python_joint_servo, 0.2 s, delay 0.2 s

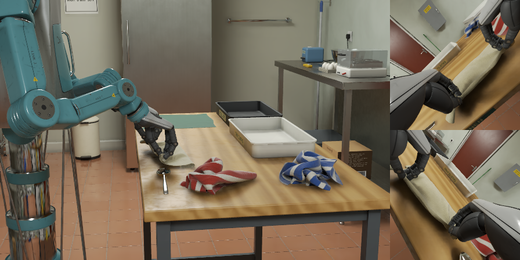R joints 9 29 -43 114 3 -63 36, 395 -122 38, 8 3 -100, 96 28 8, 0, tips 16 46 122, 22 57 125, 5 54 124. L joints 9 15 -52 112 -20 -79 55, 368 59 39, 9 0 -100, -100 0 -9, 0, tips 16 -44 122, 23 -56 125, 4 -54 124. Torso joints 459. Base. Camera 292 -1652 437, 13 97 -21, 99 -13 -1
right.servo_j([0.161, 0.508, -0.743, 1.991, 0.053, -1.095, 0.632])
right.gripper.move(0.000)
right.move_thumb(0.016, 0.046, 0.122)
right.move_index(0.022, 0.057, 0.125)
right.move_middle(0.005, 0.054, 0.124)
left.servo_j([0.149, 0.267, -0.908, 1.957, -0.344, -1.378, 0.962])
left.gripper.move(0.000)
left.move_thumb(0.016, -0.044, 0.122)
left.move_index(0.023, -0.056, 0.125)
left.move_middle(0.004, -0.054, 0.124)
torso.move(0.459)
base.move(0.000, 0.000, 0.000)

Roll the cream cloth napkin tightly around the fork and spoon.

right.servo_j([0.163, 0.498, -0.750, 1.982, 0.051, -1.108, 0.630])
right.move_thumb(0.016, 0.044, 0.121)
right.move_index(0.020, 0.056, 0.123)
right.move_middle(0.005, 0.059, 0.124)
left.servo_j([0.146, 0.274, -0.898, 1.956, -0.318, -1.378, 0.957])
left.move_thumb(0.017, -0.043, 0.121)
left.move_index(0.021, -0.056, 0.123)
left.move_middle(0.004, -0.059, 0.124)
